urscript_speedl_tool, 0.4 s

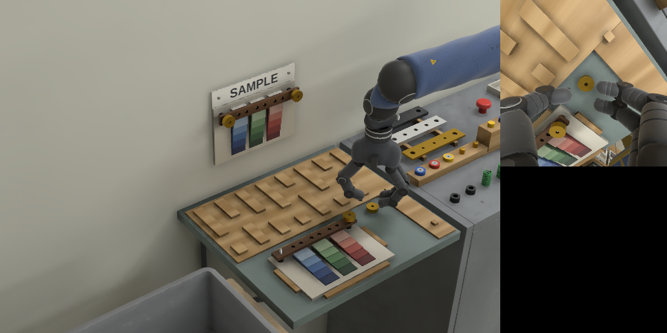R 280 1188 1554, 0 100 0, 97 0 -23, 33, tips 0 -29 159, 15 27 160, -15 27 160. Base. Camera 1225, 0 57 82, 100 0 0

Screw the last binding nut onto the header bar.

speedl(in_tool([0.011, 0.007, 0.007, -0.01, -0.02, -0.98]), a=5)
rq_move(199)
set_thumb([0.000, 0.000, 0.000])
set_index([0.000, 0.000, 0.000])
set_middle([0.000, 0.000, 0.000])
set_base([0.000, 0.000, 0.000])
